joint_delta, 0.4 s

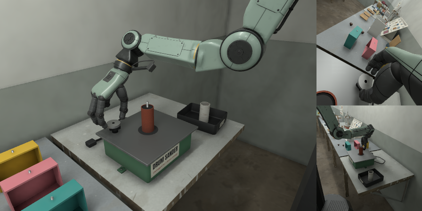R joints -41 14 80 35 -83 -73, 375 421 53, 0 0 -100, -40 92 0, 55, tips 19 19 148, 31 93 150, 8 93 149, -13 48 80. Torso joints 825. Base. Camera -268 475 404, 85 -29 -43, -32 -95 0

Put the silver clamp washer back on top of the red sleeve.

R500500479502518487488t500510500i500494500m500495500r500500498 B500500500
